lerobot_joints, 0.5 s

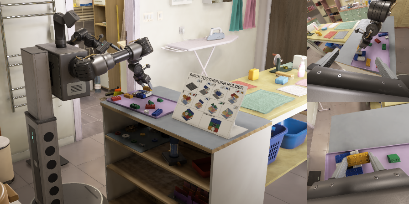R joints 105 6 -120 93 -50 -22 -19, 647 -29 80, 58 15 -80, 25 -97 0, 62. L joints 68 54 -36 132 -64 -4 -101, 506 167 291, 49 -75 -44, -85 -32 -42, 110. Torso joints 716. Base. Camera -842 -2090 870, 56 75 -33, 80 -60 0
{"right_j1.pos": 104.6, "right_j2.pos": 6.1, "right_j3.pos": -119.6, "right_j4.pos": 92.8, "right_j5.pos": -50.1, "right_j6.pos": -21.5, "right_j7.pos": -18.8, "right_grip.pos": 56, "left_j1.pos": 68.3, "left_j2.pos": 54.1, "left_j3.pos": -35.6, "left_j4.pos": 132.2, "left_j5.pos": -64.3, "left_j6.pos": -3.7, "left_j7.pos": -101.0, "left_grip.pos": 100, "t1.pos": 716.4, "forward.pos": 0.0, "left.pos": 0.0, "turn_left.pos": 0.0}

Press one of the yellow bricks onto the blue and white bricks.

{"right_j1.pos": 101.8, "right_j2.pos": 1.3, "right_j3.pos": -119.4, "right_j4.pos": 84.4, "right_j5.pos": -48.2, "right_j6.pos": -19.2, "right_j7.pos": -23.1, "right_grip.pos": 45, "left_j1.pos": 68.3, "left_j2.pos": 54.1, "left_j3.pos": -35.6, "left_j4.pos": 132.2, "left_j5.pos": -64.2, "left_j6.pos": -3.7, "left_j7.pos": -101.0, "left_grip.pos": 100, "t1.pos": 716.6, "forward.pos": -0.1, "left.pos": 0.0, "turn_left.pos": 0.0}
